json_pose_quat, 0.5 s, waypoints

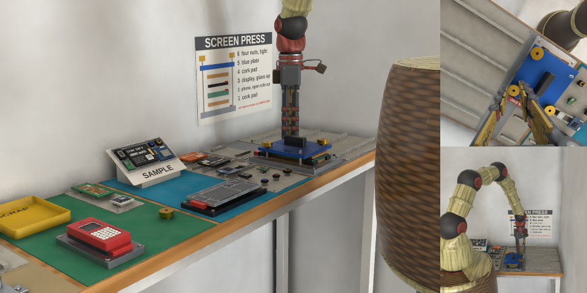R 567 -303 67, 0 0 -100, -50 87 0, 26. Base. Camera -94 852 366, 60 -76 -25, -79 -61 -2
{"arm": {"position": [0.567, -0.303, 0.067], "rotation": [0.002, 0.257, -0.966, 0.001], "gripper": 0.026}, "base": [0.000, 0.000, 0.000]}

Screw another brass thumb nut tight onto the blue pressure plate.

{"arm": {"position": [0.566, -0.303, 0.066], "rotation": [0.003, -0.299, -0.954, 0.000], "gripper": 0.020}}
